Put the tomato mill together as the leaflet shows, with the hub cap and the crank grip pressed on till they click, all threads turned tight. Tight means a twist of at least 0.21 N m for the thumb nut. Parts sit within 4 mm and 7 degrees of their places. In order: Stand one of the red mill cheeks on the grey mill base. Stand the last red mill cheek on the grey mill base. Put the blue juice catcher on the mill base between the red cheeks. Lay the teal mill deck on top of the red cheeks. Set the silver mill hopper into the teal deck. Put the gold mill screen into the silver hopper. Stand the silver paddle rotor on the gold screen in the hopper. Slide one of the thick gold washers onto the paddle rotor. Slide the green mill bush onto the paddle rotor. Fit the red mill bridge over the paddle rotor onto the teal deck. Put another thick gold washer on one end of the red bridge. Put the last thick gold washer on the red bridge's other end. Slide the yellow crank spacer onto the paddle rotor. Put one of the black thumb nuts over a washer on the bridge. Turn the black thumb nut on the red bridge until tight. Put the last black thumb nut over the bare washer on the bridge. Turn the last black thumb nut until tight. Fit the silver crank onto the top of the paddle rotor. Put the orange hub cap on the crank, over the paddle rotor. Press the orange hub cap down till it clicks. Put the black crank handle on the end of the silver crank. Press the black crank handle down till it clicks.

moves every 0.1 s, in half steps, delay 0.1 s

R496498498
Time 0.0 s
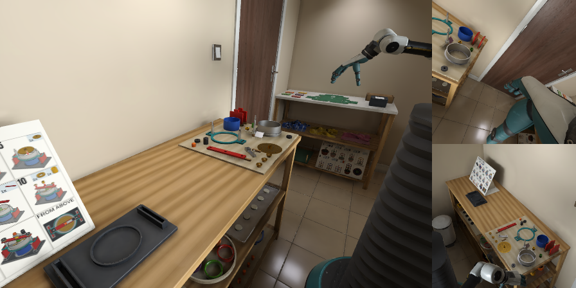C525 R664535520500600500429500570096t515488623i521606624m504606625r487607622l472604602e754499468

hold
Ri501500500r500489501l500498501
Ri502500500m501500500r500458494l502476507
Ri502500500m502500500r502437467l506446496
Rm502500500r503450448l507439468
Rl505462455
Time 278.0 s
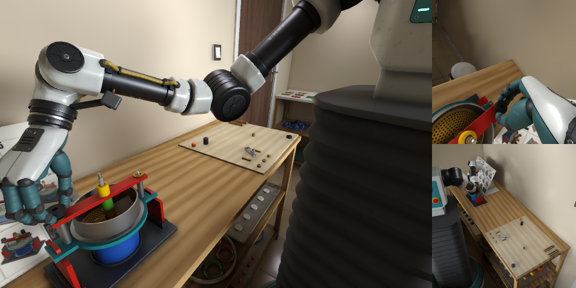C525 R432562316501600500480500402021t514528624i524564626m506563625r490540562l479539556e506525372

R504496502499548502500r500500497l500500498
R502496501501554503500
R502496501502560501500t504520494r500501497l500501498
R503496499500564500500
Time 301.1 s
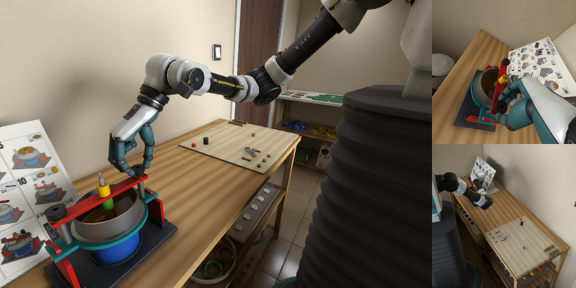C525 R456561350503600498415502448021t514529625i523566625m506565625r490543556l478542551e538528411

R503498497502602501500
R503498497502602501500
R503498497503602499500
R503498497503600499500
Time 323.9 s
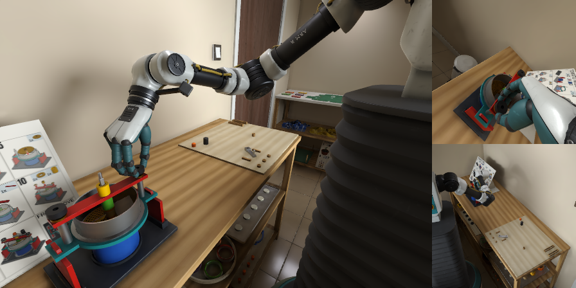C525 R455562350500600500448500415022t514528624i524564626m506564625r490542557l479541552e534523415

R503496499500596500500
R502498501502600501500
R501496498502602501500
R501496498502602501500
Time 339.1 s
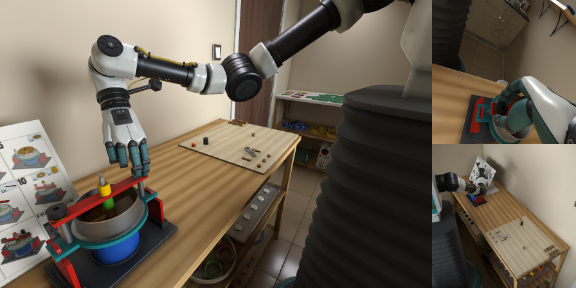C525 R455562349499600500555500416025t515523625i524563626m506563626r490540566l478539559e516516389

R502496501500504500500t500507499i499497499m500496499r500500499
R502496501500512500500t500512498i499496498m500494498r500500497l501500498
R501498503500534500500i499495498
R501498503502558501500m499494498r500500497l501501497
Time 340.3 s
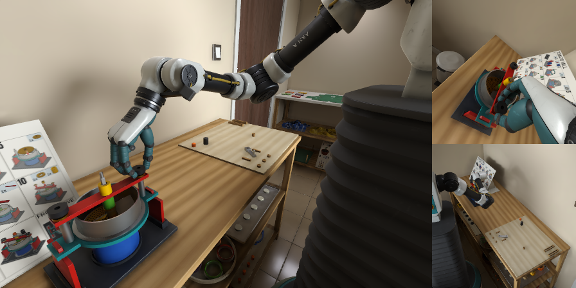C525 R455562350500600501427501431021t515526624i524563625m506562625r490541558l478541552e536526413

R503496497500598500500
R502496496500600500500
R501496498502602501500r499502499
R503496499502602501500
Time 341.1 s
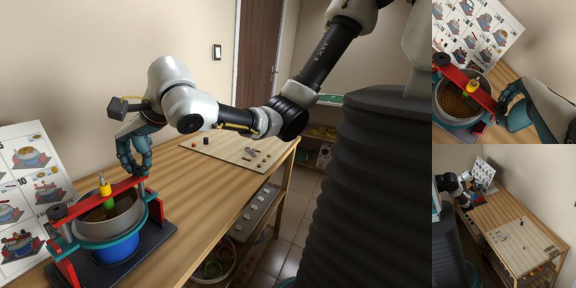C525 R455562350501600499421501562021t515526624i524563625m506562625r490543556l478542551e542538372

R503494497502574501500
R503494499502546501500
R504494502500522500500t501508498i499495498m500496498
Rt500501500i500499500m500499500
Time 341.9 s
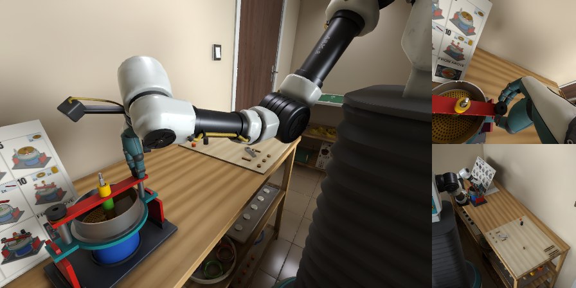C525 R455562350501600500444500583031t515522624i524568625m506567625r490542556l478542551e539535365

R503498499500430500500t500499500m500506500r500498506l500499504
R504498502500412500500l501497504
R504496502500404500500r500500503l501498505
R502496501500400500500r500500502l501499503
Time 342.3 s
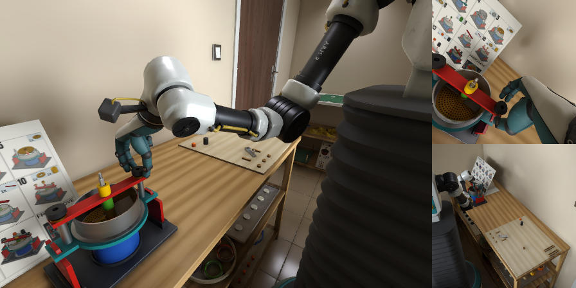C525 R455562350501600501408501538037t515521624i524573625m506573625r490540562l478539557e544539379

R501496498500400500500r500500502
R501496498498400499500r500500502l500500502
R502496496498400499500r500500502
R503496497498400499500r500500502
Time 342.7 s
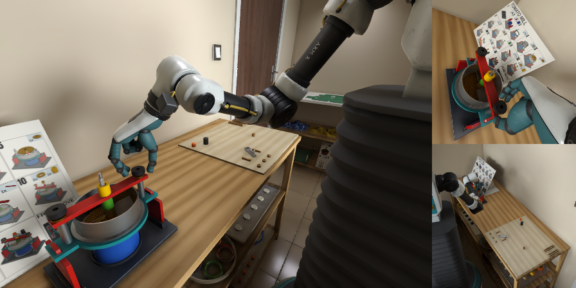C525 R455562350500600501405501468037t515521624i524573625m506573625r490540564l478539559e542534402

R503498499498400499500l501500500
R501496498498406499500
R501496498498410499500
R501496498498416499500
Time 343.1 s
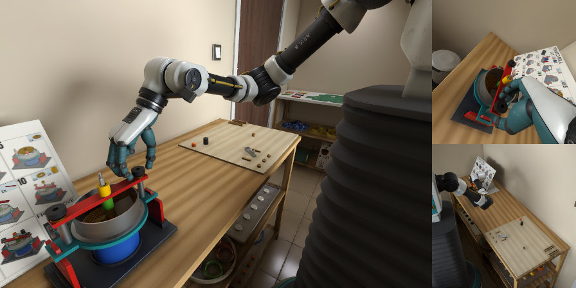C525 R455562350500600501447501415037t515521624i524573625m506573625r490540566l479539559e533523414

R500496500498424499500
R501496498498448499500
R501494498498472499500
hold
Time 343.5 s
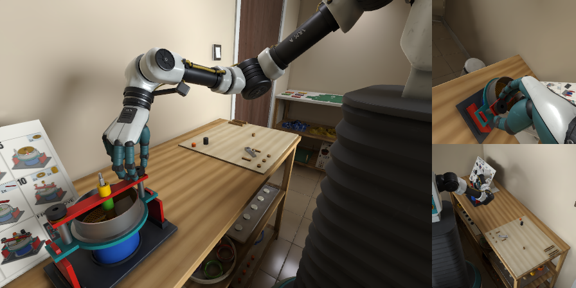C525 R455562350499600500484500401037t515521624i524573625m506573625r490540566l479539559e527519411

R503496499500496500500
hold
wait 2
Rt500505500i500495500m500495500
R503496499
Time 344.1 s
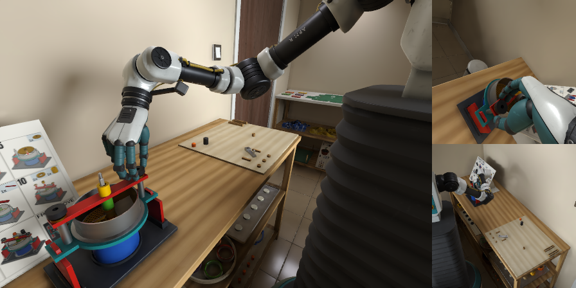C525 R455562350499600500486500401037t515521624i524573625m506573625r490540566l479539559e527519411

Rt500505500i500495500m500495500
Rt500504500i500495500m500495500
Rt500504500i500495500m500495500
Rt500499500i500499500m500495500
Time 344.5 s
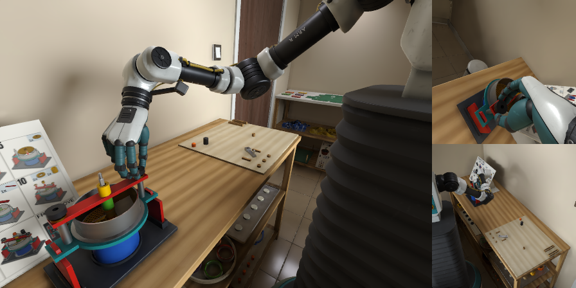C525 R455562350500600500486500401025t515526624i524566626m506566626r490540566l479539559e527519411

Rt500501500i500498500m500499500
Rt501512497i499493498m500495498r500500499l500500499
Rt502523494i498489497m500491496r500500497l500500497
Rt502521494l501500497
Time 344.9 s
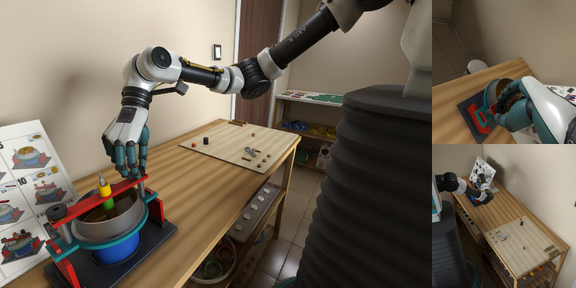C525 R455562350500600500486500401022t515528624i524565626m506564625r490540564l479539558e527519411

R503496499501504498500t502521493i498488496m499490496r500500497
R503496499501516498500i498487496r500500497l501501498
R503496499500530500500l500500498
R503496499499542502500r500500497l500500498
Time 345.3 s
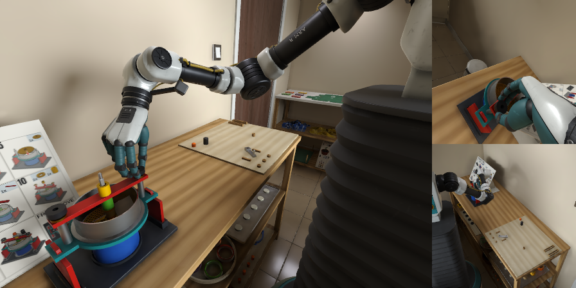C525 R455562350501600500478500402021t514529624i524565626m506564625r490540561l479540556e528520413

R503496499499552502500r500501497l500500498
R503496499500558500500
R503496499500564500500r500501498l500501498
R501496498502566501500
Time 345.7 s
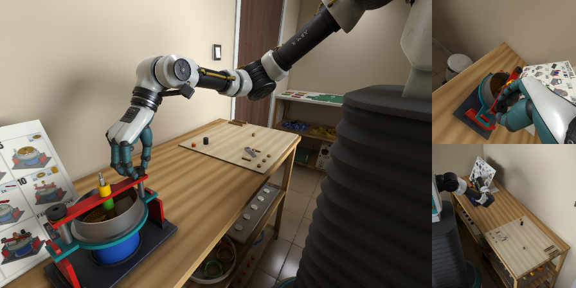C525 R455562350500600500444500417020t513529624i524565626m506564625r490541558l479540553e534523415

R501496498502570501500
R503496499500570500500t506521494r500501499l500501499
R502496501500570500500t507524492i498487496m500489495
R502496501502570501500t508526491i498486496m500487495r499501499l500501499
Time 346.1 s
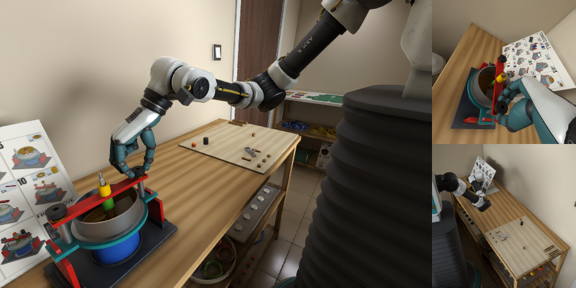C525 R456562350501600500411500453020t512529624i524564625m506564625r490541557l478541552e541532406

R501496498502568501500t509528489i498486495m500486494r499502499
R501496498502562501500m499486494
R500496500502556501500t511528490
R502496501502550501500t513528489
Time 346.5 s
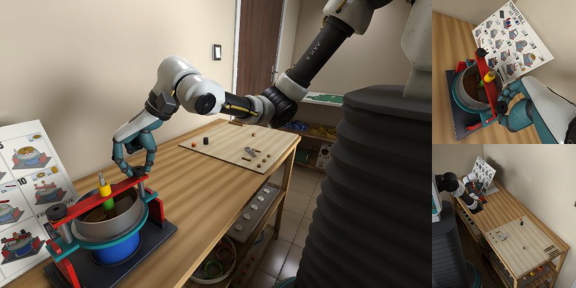C525 R455562350501600500400500498019t509529624i525562625m506564625r490543556l478542551e544538391

R502496501500542500500
R502496501500524500500
Rt515528489
hold
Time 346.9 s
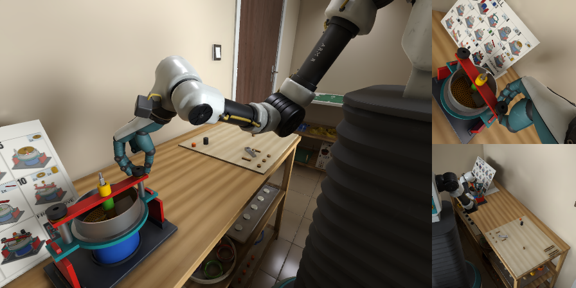C525 R455562350500600499402500521019t509529623i525562625m506564625r490543556l478542551e545539385

Rt517529489i496487495m499485493
R503496499502504501500
R503496499500512500500
R503496499500520500500
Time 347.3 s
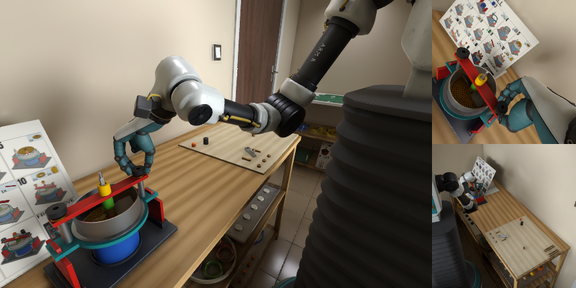C525 R455562350500600500402500522019t510529624i524563625m505564625r490543556l478542551e545540384

R502496501500526500500t517529489i497486495m500486494
R502496501500526500500
Rt518529489
R501496498502508501500
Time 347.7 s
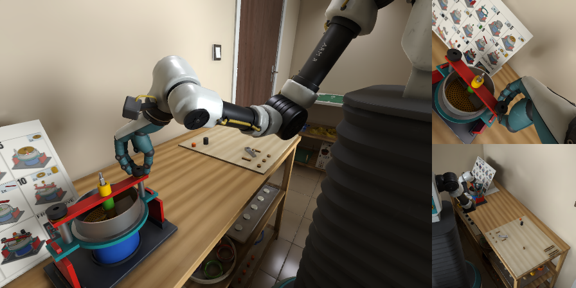C525 R456562350500600499407501536019t510529624i524563625m506564625r490543556l478542551e544540380

hold
hold
R502496501t515523492i497489496m499489495
R502498501t505508499i499496499m500496499
Rt500499500i500501500m500501500
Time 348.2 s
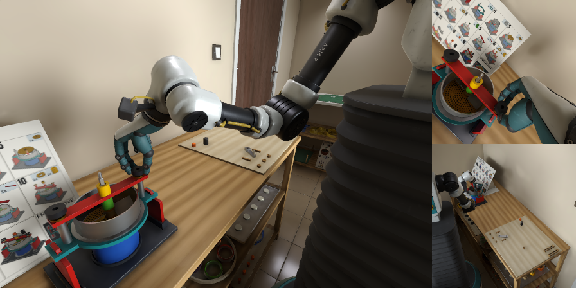C525 R455562350500600500407500537020t510529624i524563625m506564625r490543556l478542551e544540379

Rt500497500i500503500m500503500
Rt501496500i500505500m500506500
R503494499t504492500i500510500m500509500r500498504l501498502
R507470503498502499500t505493500m500507500l500499503
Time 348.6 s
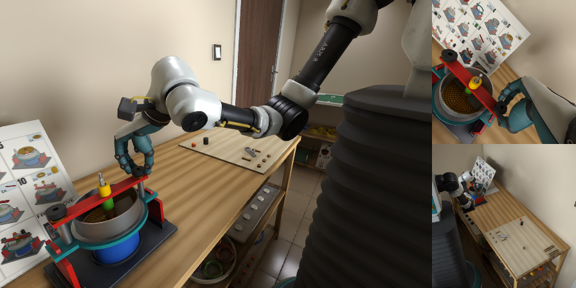C525 R455562350500600500408500538028t510524624i524567625m506568625r490543556l478542551e544540379

R515448511499504497500t504496500i499505500r500498507l501498506
R540454534499508497500t502488500i499513500m500513500r500500504
R562476557498514495500t501477500i500524500m500524500r500500504l500500502
R567492562498514495500t501478500i500522500m500522500l500500502
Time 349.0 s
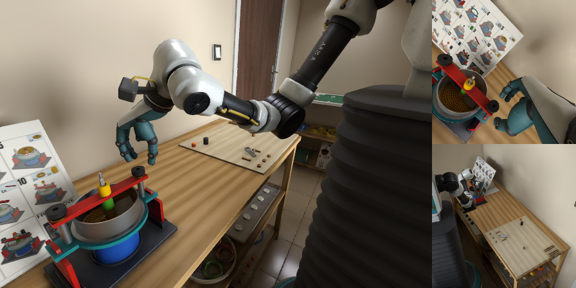C525 R461555355502600499409502542052t514513624i524581626m506580626r490541563l479539557e545539387

R553496549498512495500r500500502
R530498526r500500502l501499502
R510498507t500499500l501500501
Rr500499501
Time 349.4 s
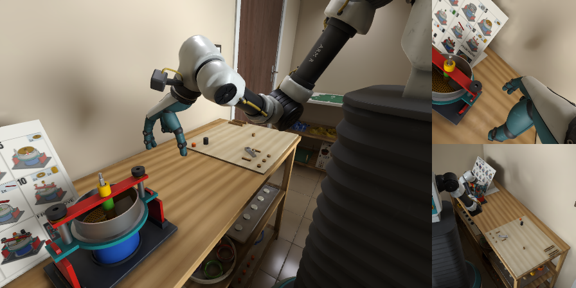C525 R470555364504600497413505548089t515495624i524598626m506598626r490541566l479539559e548539397

Rl500500501
hold
hold
hold
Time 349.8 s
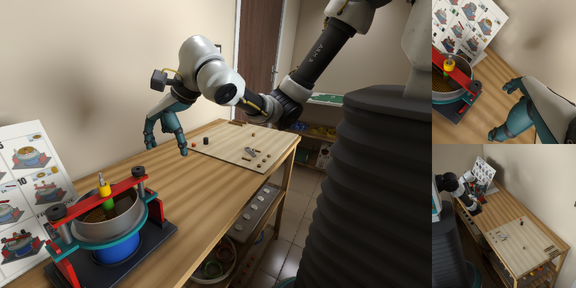C525 R469555363505600498413505548088t515495624i524598626m506598626r490540566l478539560e548539397

R502496496
hold
hold
hold
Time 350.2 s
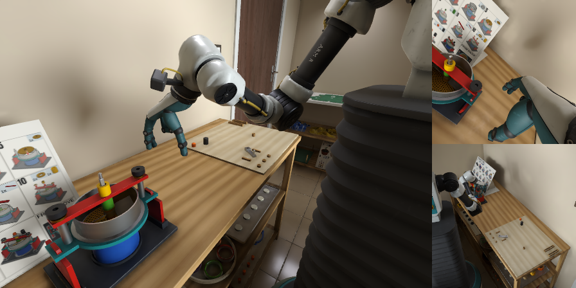C525 R470555363505600498413505548088t515495624i524598626m506598626r490540566l478539560e548539396

B499499495
B497495481
B495489462
B493485448
B492484443
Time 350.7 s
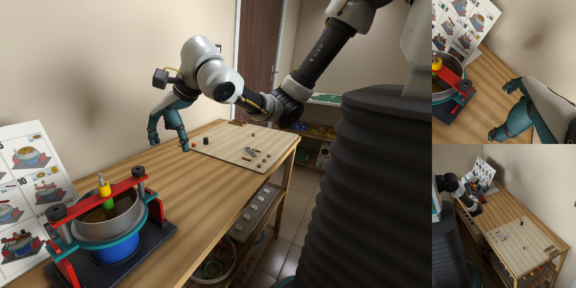C525 R470555376504600498416505555088t515495624i524598626m506598626r490540566l478539560e552539407

B493486449
B495490463
B497495481
B498496485
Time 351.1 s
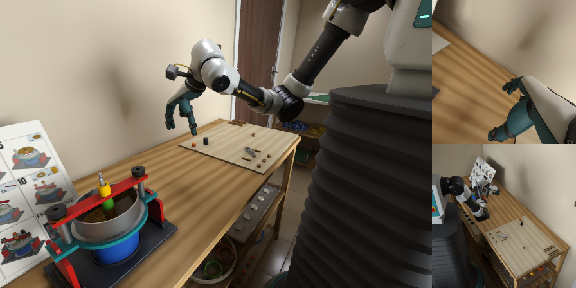C525 R474555401504600496424505565088t515495624i524598626m506598626r490540566l478539560e558539417

B498492474
B497487456
B496484445
B495483446
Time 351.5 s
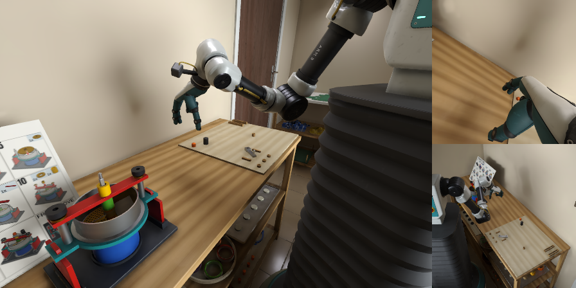C525 R478555415504600497430505572088t515495624i524598626m506598626r490540566l478539560e564539428

B496486456
B498492473
hold
hold
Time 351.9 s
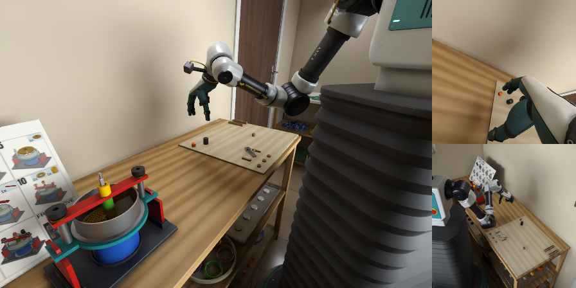C525 R485555436503600495439506579088t515495624i524598626m506598626r490540566l478539560e570539434

hold
hold
hold
hold
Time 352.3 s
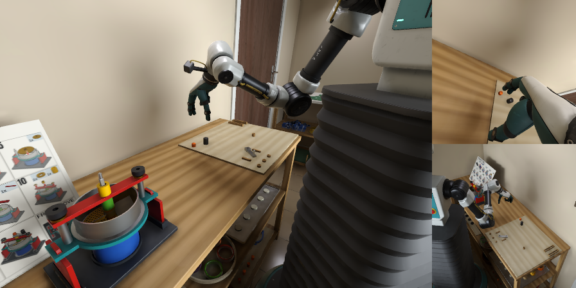C525 R485555434503600496438505579088t515495624i524598626m506598626r490540566l478539560e570539435

hold
hold
hold
hold
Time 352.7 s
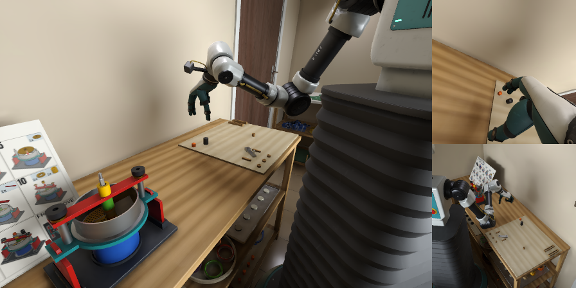C525 R485555435503600496438505579088t515495624i524598626m506598626r490540566l478539560e570539435

R525510507500504500500
R553524518500510500500
R578536527500514500500
R587540531500516500500
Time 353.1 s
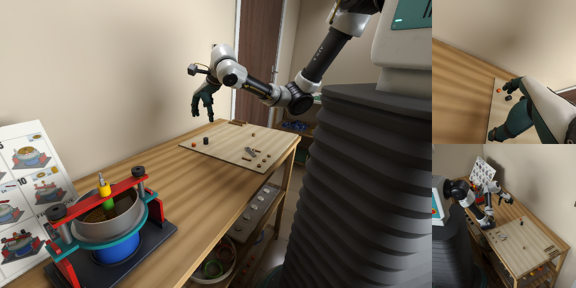C525 R494560438503600496443505582088t515495624i524598626m506598626r490540566l478539560e579538442

R591544531500516500500
R594544530500516500500
R594544530500516500500
R591546531500516500500
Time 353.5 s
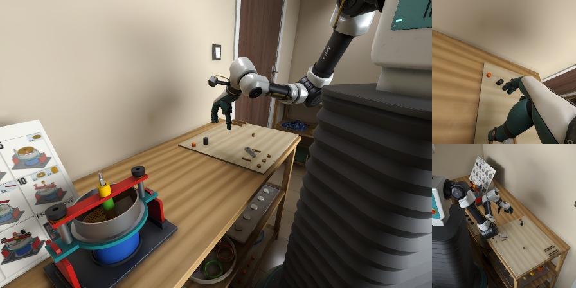C525 R511568444502600496452505588088t515495624i524598626m506598626r490540566l478539560e598531456

R589546532500516500500
R588546529500516500500
R582546527501516498500
R570546524501514498500
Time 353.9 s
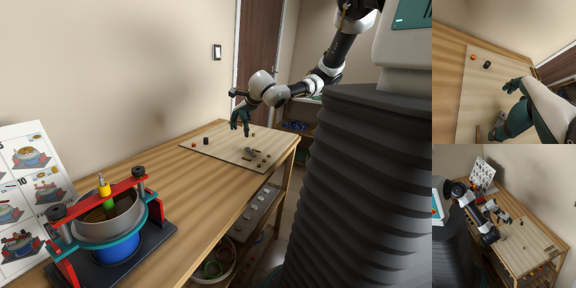C525 R530578451501600495462505593088t515495624i524598626m506598626r490540566l478539560e613520464

R550546515503510499500
R527544507
R511528500500502500500
hold
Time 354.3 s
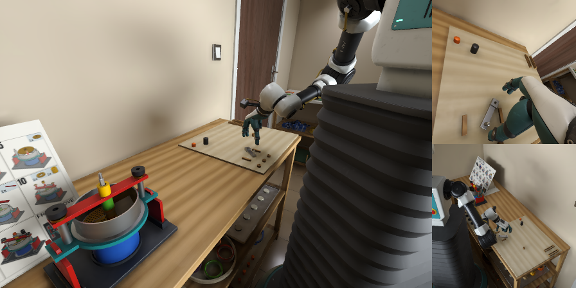C525 R539588454501600496468504595088t515495624i524598626m506598626r490540566l478539560e620521460

hold
hold
hold
hold
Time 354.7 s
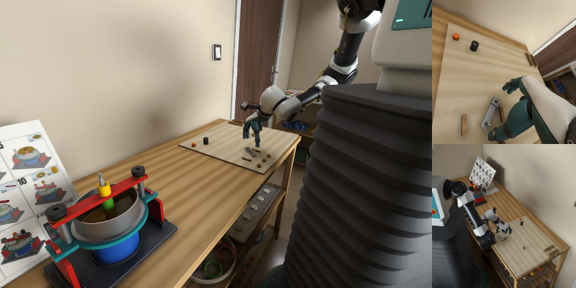C525 R539588454501600496468505595088t515495624i524598626m506598626r490540566l478539560e620521460

R495496496
hold
hold
hold
R500520500
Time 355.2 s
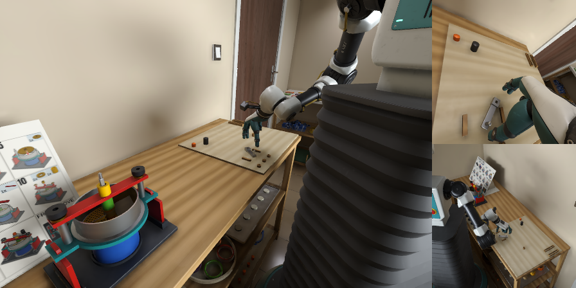C525 R539588454501600496468505595088t515495624i524598626m506598626r490540566l478539560e620521460

R501540498
R501544498
R499534497
R499526497
